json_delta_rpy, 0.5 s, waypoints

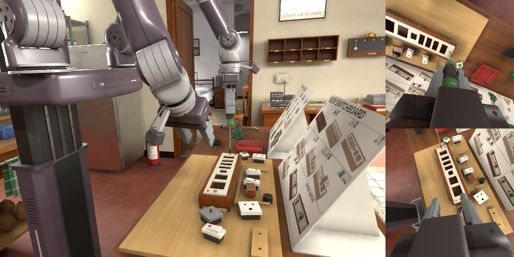R 415 -129 202, 11 65 -75, 98 -18 -1, 47. L 451 174 220, 0 0 -100, -22 98 0, 30. Base. Camera 551 -662 363, -26 93 -24, 96 26 -3

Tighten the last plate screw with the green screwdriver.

{"right": {"position": {"x": -0.3, "y": 0.1, "z": 0.2}}, "left": {"position": {"x": -0.6, "y": -0.1, "z": 4.9}, "rotation": {"roll": 0.2, "pitch": 0.5, "yaw": 56.8}, "grip": 0.21}, "base": {"forward": -0.1, "left": 0.1, "turn_left": 0.0}}
